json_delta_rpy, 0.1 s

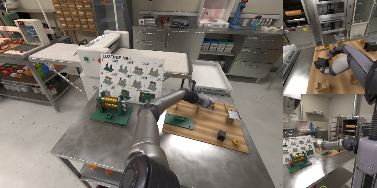R -212 -735 54, -47 -67 -57, -82 58 0, 42, tips 13 12 104, 20 66 105, 5 66 105, -8 34 56. Base. Head -78 40. Camera 67 -87 602, 16 -75 -65, -98 -21 0

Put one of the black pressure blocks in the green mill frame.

{"arm": {"position": {"x": -0.8, "y": -1.3, "z": -2.7}}}
